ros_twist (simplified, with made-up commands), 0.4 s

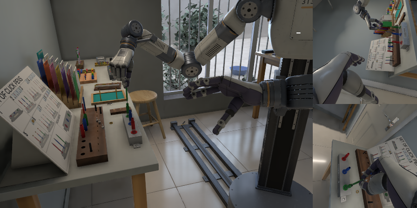R 327 -644 174, 6 -1 -100, 100 3 6, 0, tips 15 37 124, 16 55 125, 6 44 68, -10 41 61, -22 40 55. L 563 -299 208, 48 -71 -52, 51 71 -49, 96, tips 15 12 123, 21 -106 124, 4 -106 125, -13 -107 122, -28 -104 102. Base. Camera 1085 -207 453, -85 -35 -39, -36 93 -4

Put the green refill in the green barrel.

right_twist: {linear: {x: 0.001, y: 0.000, z: -0.030}, angular: {x: 0.00, y: 0.00, z: 0.00}}
right_gripper: {position: 0.000}
right_thumb: {thumb_x: 0.000, thumb_y: 0.000, thumb_z: 0.000}
right_index: {index_x: 0.000, index_y: 0.000, index_z: 0.000}
right_middle: {middle_x: 0.000, middle_y: 0.000, middle_z: 0.000}
right_ring: {ring_x: 0.000, ring_y: 0.000, ring_z: 0.000}
right_little: {little_x: 0.000, little_y: 0.000, little_z: 0.000}
left_twist: {linear: {x: 0.000, y: 0.000, z: 0.000}, angular: {x: 0.00, y: 0.00, z: 0.00}}
left_gripper: {position: 0.096}
left_thumb: {thumb_x: 0.000, thumb_y: 0.000, thumb_z: 0.000}
left_index: {index_x: 0.000, index_y: 0.000, index_z: 0.000}
left_middle: {middle_x: 0.000, middle_y: 0.000, middle_z: 0.000}
left_ring: {ring_x: 0.000, ring_y: 0.000, ring_z: 0.000}
left_little: {little_x: 0.000, little_y: 0.000, little_z: 0.000}
cmd_vel: {linear: {x: 0.000, y: 0.000}, angular: {z: 0.000}}
